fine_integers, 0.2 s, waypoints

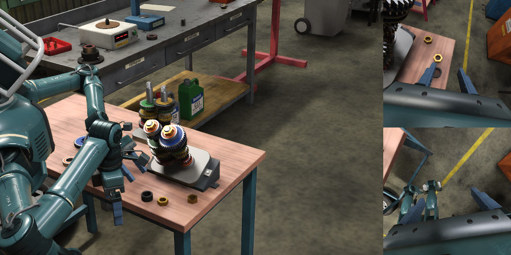R 279 -348 224, -1 0 -100, 0 -100 0, 110. L 403 -43 110, 44 -56 -70, -77 -63 2, 52. Base. Camera 150 -1395 985, 27 84 -46, 95 -32 -2
27921,-34793,22391,31412,8,-121,11000,40262,-4328,10990,23657,-11118,9852,5198,0,0,0

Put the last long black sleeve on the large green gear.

27896,-34769,22394,31412,7,-119,11000,40800,-2930,7990,23674,-11118,9860,5198,-9,8,-2
